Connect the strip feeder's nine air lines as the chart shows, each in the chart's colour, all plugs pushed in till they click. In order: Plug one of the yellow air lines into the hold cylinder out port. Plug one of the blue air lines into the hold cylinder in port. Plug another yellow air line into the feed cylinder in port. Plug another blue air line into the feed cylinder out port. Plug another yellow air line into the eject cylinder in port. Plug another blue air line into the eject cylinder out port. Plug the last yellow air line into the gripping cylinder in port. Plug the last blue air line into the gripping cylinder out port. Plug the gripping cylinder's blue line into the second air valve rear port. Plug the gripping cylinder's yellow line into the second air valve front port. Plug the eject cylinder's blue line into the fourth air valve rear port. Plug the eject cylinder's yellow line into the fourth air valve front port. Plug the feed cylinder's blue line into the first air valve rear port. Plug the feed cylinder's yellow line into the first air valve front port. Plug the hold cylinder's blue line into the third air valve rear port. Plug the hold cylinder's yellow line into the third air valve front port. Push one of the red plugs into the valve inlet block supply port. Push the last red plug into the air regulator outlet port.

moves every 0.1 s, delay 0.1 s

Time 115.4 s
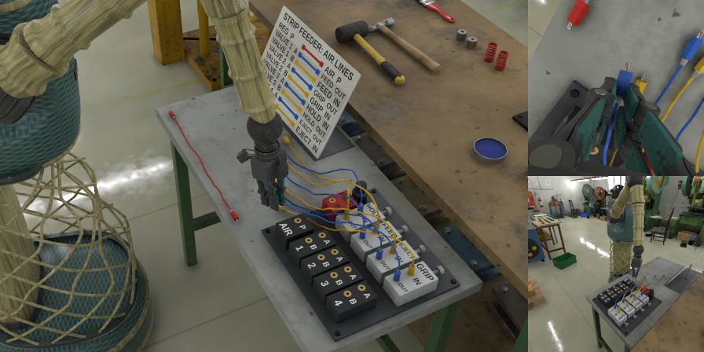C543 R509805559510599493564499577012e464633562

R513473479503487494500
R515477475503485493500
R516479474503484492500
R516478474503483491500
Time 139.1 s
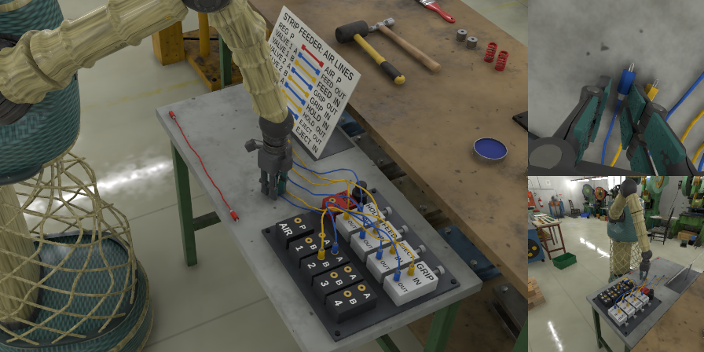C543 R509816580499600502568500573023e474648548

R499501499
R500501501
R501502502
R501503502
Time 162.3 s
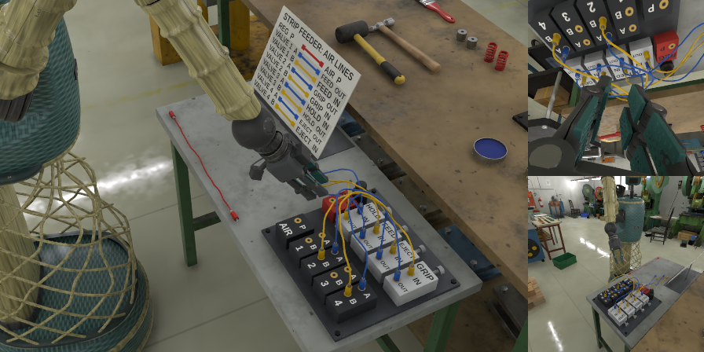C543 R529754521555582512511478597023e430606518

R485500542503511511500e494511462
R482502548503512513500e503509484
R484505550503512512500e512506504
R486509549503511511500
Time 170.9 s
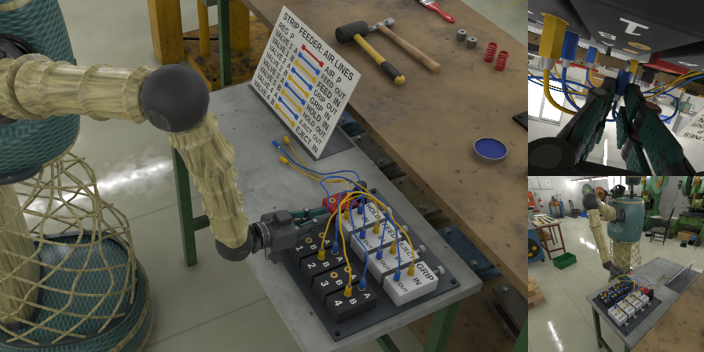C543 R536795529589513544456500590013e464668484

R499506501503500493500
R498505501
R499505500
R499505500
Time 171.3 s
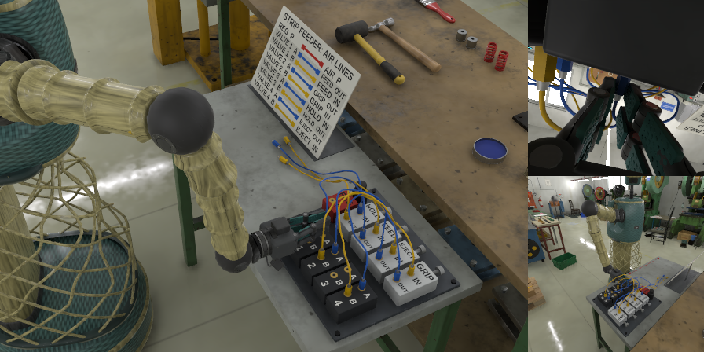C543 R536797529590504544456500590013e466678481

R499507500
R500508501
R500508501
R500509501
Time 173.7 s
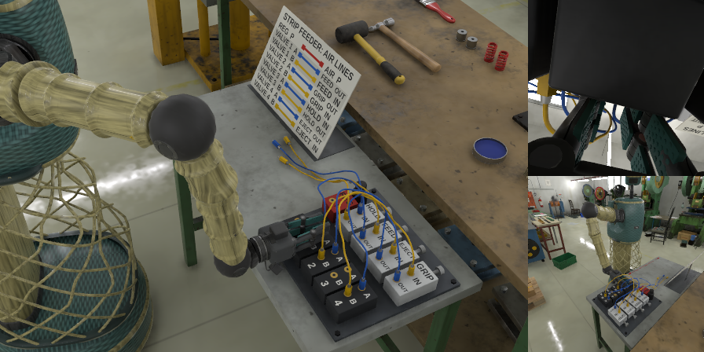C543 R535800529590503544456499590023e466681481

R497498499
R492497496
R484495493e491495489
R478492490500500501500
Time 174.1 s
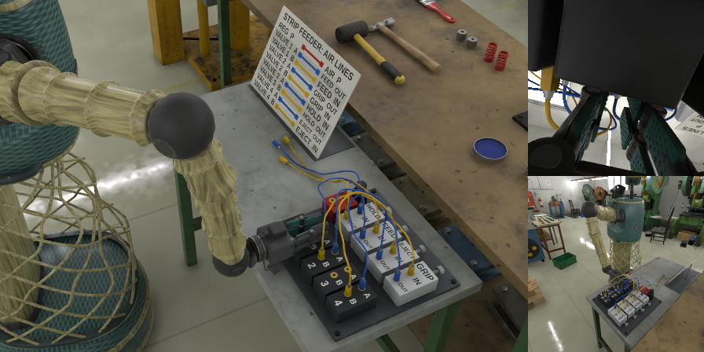C543 R534799528590504544456500590023e466680480

R477487489500500503500
R478481492500500506500
R485474497500500511500
R491468501500500515500
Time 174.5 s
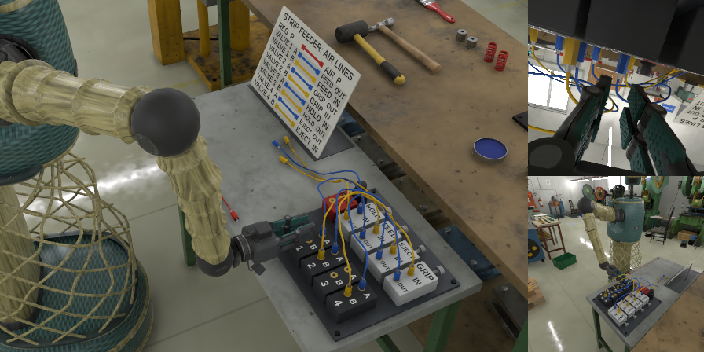C543 R524794524590508544456498590023e459672475

R495464504500500517500
R497464504500501519500
R499463504500501520500
R499463505500501520500
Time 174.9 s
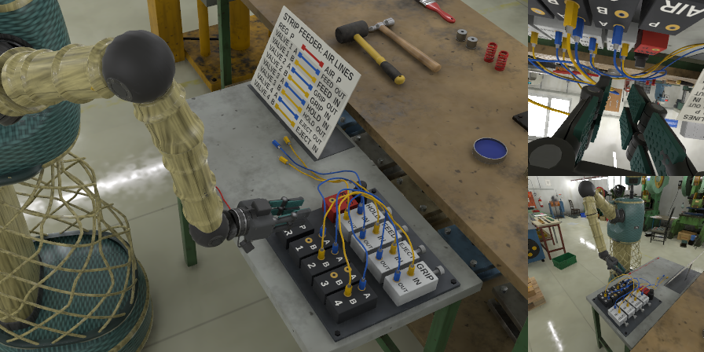C543 R521780525585529544458486590023e450646482

R498464505500501519500
R498464505500501519500
R499466507500501519500
R500470508500502519500
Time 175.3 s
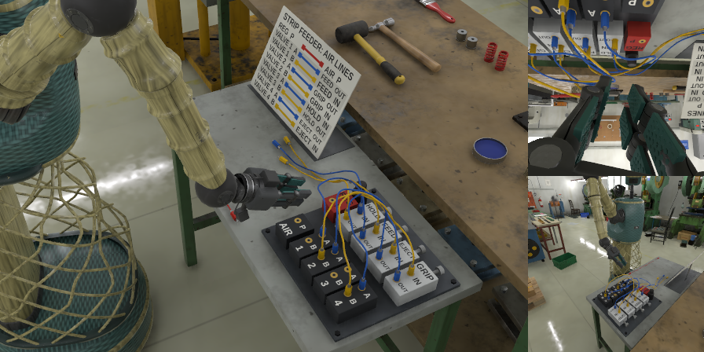C543 R521765527574551544465474590023e435623491

R500477512499505518500
R501484515497508516500
R501490521496509515500e494486519
R501494524496511515500e500489520
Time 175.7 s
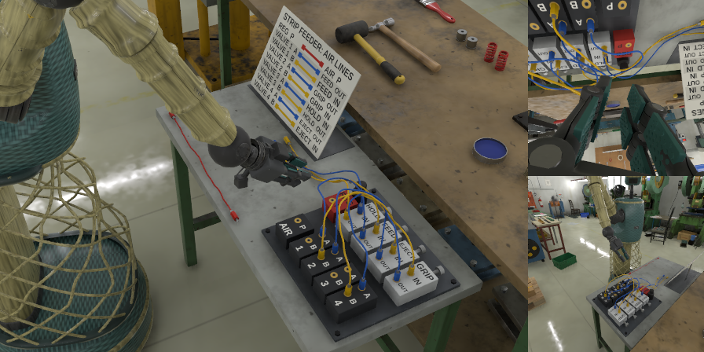C543 R520755532561570539479467592023e423613493

R500498524495512514500e504494514
R500499524495512514500e506501506
R499500527496512516500e509504505
R501500528495512515500e514504510
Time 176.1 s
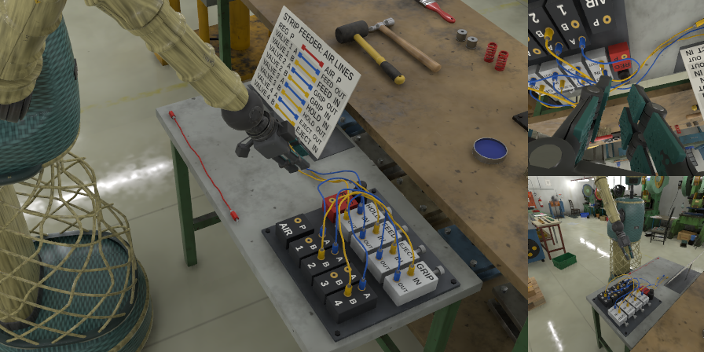C543 R520754542549583525501470596023e424610500

R501505531496511513500e520504520
R501512533497511511500e526505530
R502520537498511510500e531507539
R503526540499510509500e534510544
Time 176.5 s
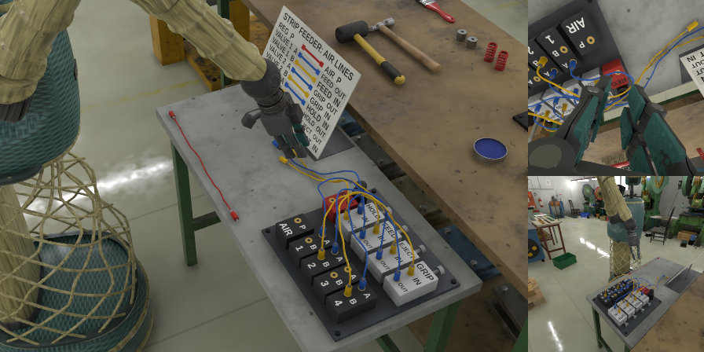C543 R521756555535593512524479595023e433611509

R502529543499509509500e534514545
R502530544500509509500
R502530543500510508500
R502530543499510508500
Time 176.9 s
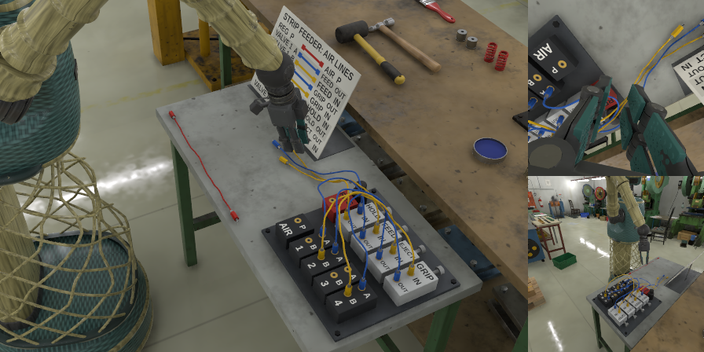C543 R522768573522597506540485590023e447617528

R502530544499509508500e529526536
R502531544500509508500e528529531
R502531541500510507500e526530531
R501532538500510507500e524531530
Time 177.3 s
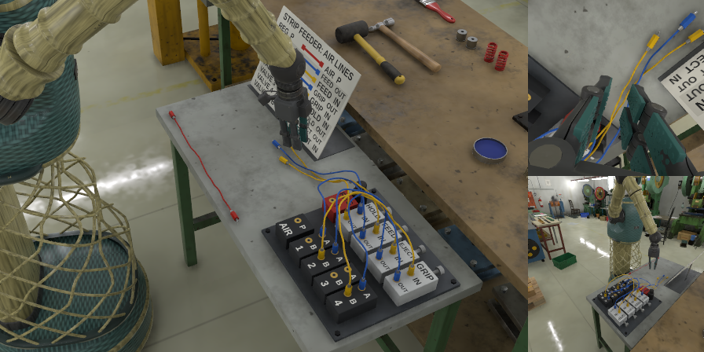C543 R523782591510599502554492584023e460628545

R500534531500510506500e522531526
R500536522500510505500e520531522
R500535511501509504500
R499531503501508502500
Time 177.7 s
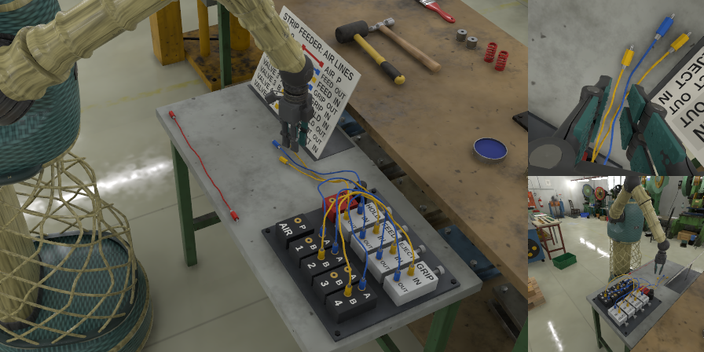C543 R524797605501600501567499574023e470642557

R499522500501506500500
R499513500501503500500
R500505500500501500500
R500502499
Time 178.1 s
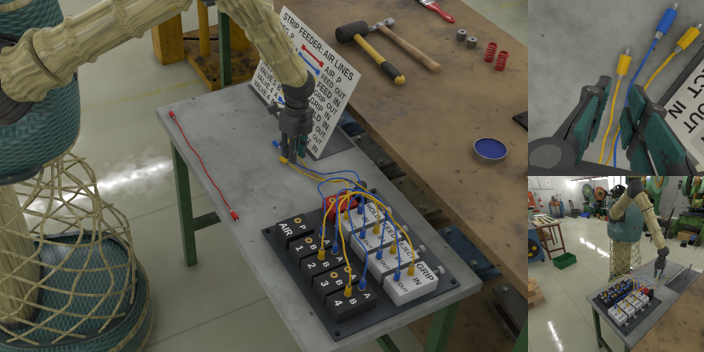C543 R524807606499600502573500568023e474649560

hold
hold
R499502501
R497506502499499499500
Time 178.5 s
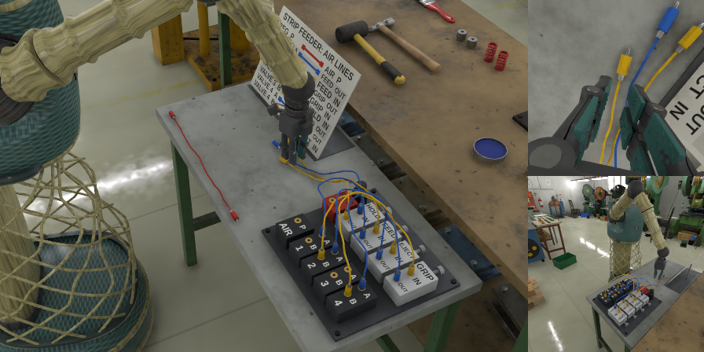C543 R524808606499600502574500568023e474649561

R495511504497498497500
R494514505496497496500
R495514504497498497500
R497513501
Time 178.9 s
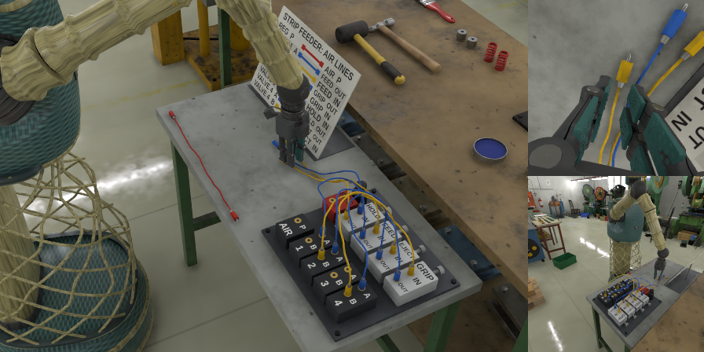C543 R522812607502600498572500570023e474650569

R499509501
R499505501
R498502500
R497501498
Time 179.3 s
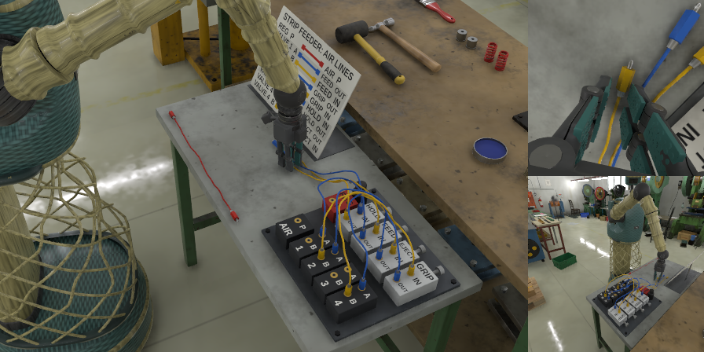C543 R521816608503600497571500570023e474652573

R497501496
hold
R499500499
R501500501499499500500
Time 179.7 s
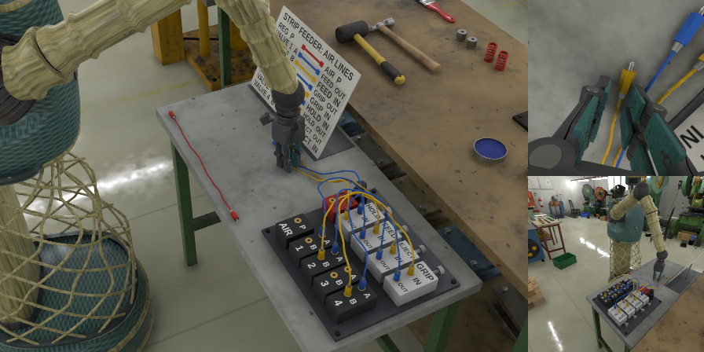C543 R520816607503600498571499570023e474652573

R501501501
R501502501
R500502501
hold
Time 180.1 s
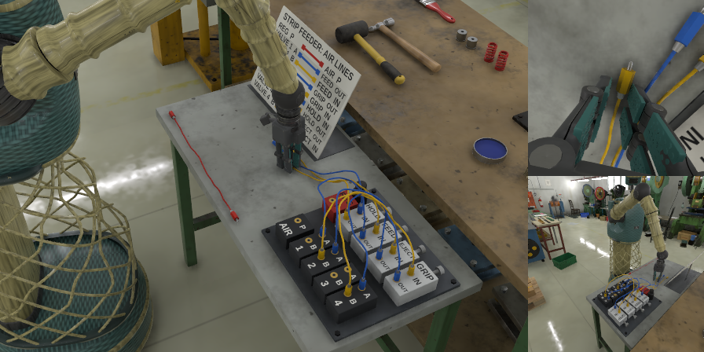C543 R521817607503600497571500571023e474653574

hold
R500500500500500500477
hold
hold
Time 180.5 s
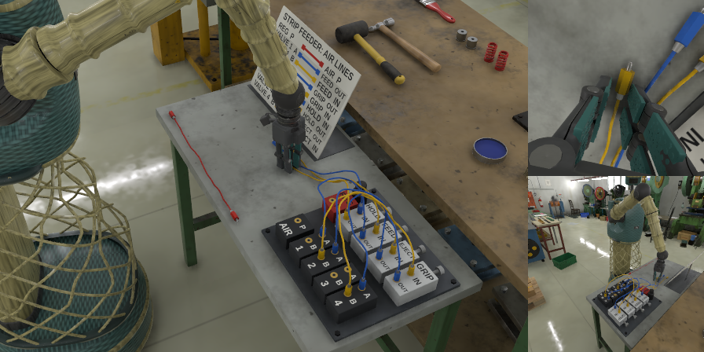C543 R521817607503600497571500571021e474653574

hold
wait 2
R500496500
R501491498
R502485494501499499500e497489487
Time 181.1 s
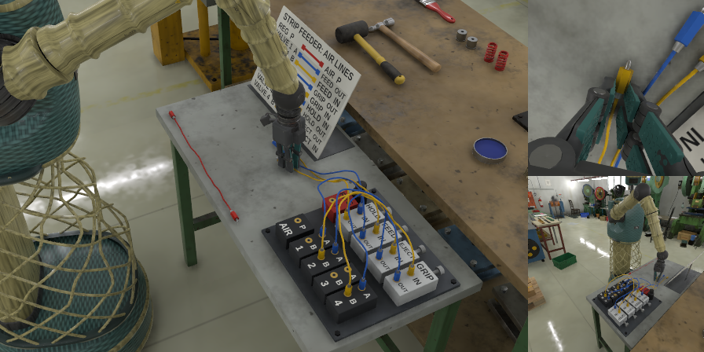C543 R521817607503600497571500571013e474653574

R503480489502497498500e495484481
R504474481503493496500e491477474
R502472474503490495500e489474467
R501471467505487493500
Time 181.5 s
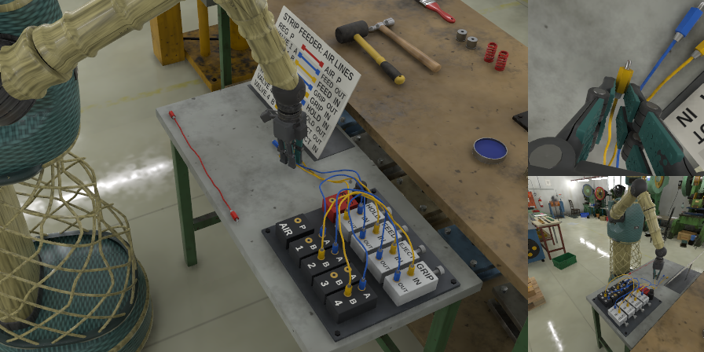C543 R522808602507600499567496574013e471645566

R501472463506485492500
R500472461506484491500
R500473461506485491500
R500472462506485491500
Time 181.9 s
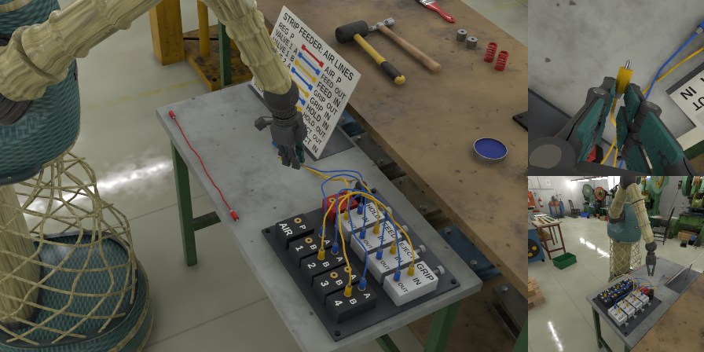C543 R522796587518598510548482586013e465634547

R499473462506484492500
R499475462505484492500e477497419
R500478462505485490500e474503421
R500485463504486489500e476502440
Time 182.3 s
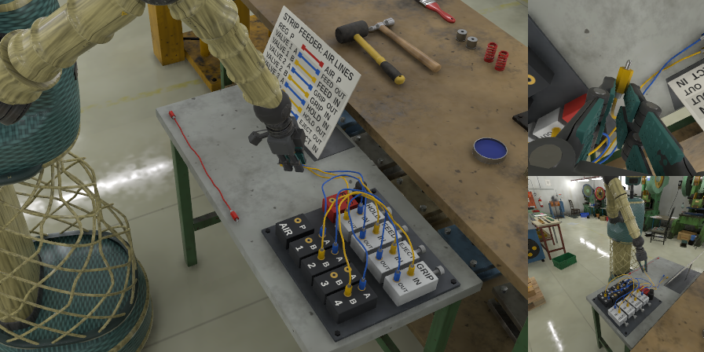C543 R522784570527593524524470592013e455629517

R499491465502487488500e480499462
R500497465500488486500
R499503465500488485500
R499503465500488485500
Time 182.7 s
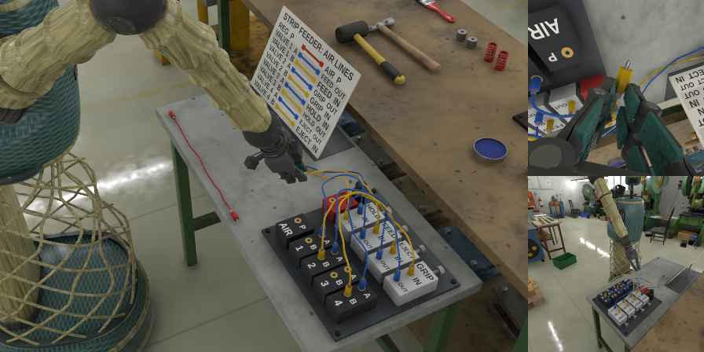C543 R522780554538586534498464593013e447628499

R498503464499489485500
R498504463499489485500
R499505465499489485500e503508491
R499505466500489485500e501513480
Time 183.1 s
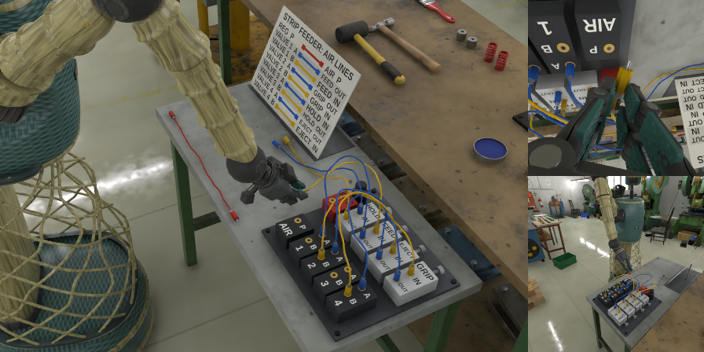C543 R521782538550576541474468591013e446626502

R499505467500490484500e498517471
R500506472500492484500e498520469
R502508479500495483500
R505510490500498483500
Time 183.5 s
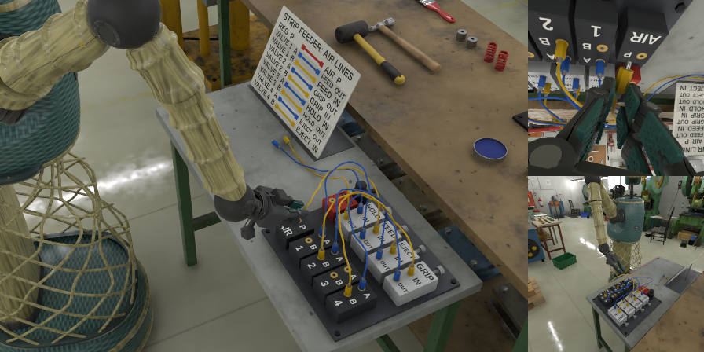C543 R520784524560563549454477586013e446633491

R507511499501502482500
R508512505501504481500
R507512506501505481500
R507512506502505484500
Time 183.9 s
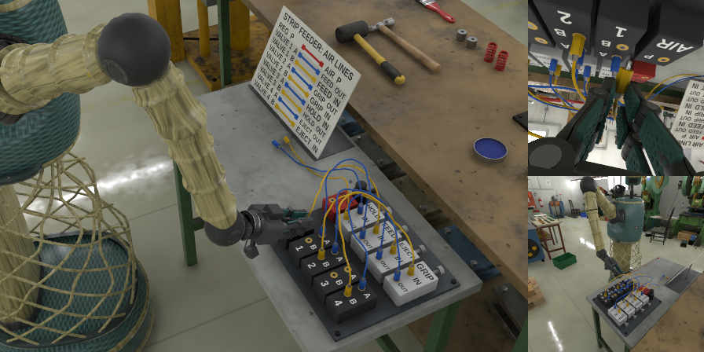C543 R523789522575545548450490586013e451646483

R506510506502505486500
R504507506501503490500
R502504505501502494500
R501502503500501497500
